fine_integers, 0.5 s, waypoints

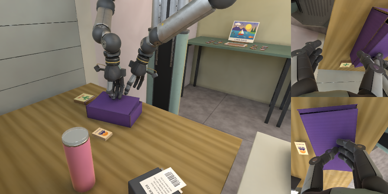R 331 -108 90, 1 0 -100, -100 -2 -1, 0, tips 0 -12 144, 23 1 145, 0 4 145, -23 2 145. L 207 -83 81, 11 -34 -93, 99 5 10, 94, tips 0 57 145, 23 -54 147, 0 -55 147, -23 -55 147. Base. Camera 986 282 464, -84 -31 -45, -35 94 2
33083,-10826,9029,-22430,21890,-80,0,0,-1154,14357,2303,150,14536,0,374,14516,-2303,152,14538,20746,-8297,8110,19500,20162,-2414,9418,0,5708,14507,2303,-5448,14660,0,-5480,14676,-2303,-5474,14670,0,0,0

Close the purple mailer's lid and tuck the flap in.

32741,-10813,7397,-22444,21891,-68,55,0,-272,13995,2303,-94,14438,0,247,14500,-2303,-88,14442,21420,1871,10828,19874,18179,-1308,6228,0,4462,14524,2303,-3250,14657,0,-3322,14673,-2303,-3267,14667,0,4,1
